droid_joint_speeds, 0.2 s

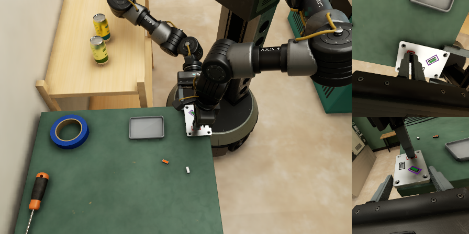R joints 65 -8 -117 97 27 -54 -111, 438 258 14, 57 76 -31, 80 -60 0, 80. L joints 107 48 -120 115 -62 -1 -62, 491 316 28, 11 -9 -99, -60 -80 1, 7. Torso joints 691. Camera 859 633 816, -36 -41 -84, -76 65 1

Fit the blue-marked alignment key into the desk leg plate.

[0.00, 0.00, 0.00, 0.00, 0.00, 0.00, 0.00, 0.40, -0.03, 0.00, 0.00, -0.02, 0.02, -0.02, -0.01, 1.00, 0.000]
